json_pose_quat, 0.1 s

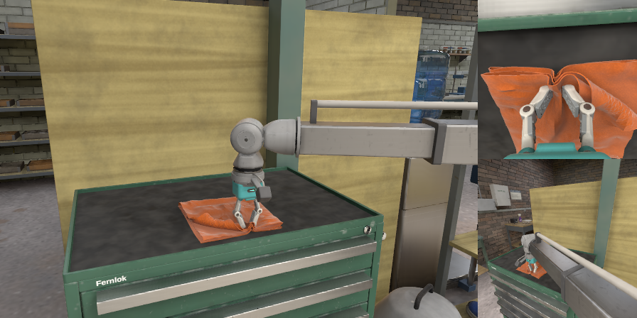R 648 686 971, 0 0 -100, 22 97 0, 26. Camera 56 1113 1306, 80 -55 -25, -56 -83 0
{"arm": {"position": [0.648, 0.686, 0.971], "rotation": [0.002, 0.112, 0.994, -0.001], "gripper": 0.026}}

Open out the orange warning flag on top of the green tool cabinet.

{"arm": {"position": [0.630, 0.690, 0.971], "gripper": 0.024}}
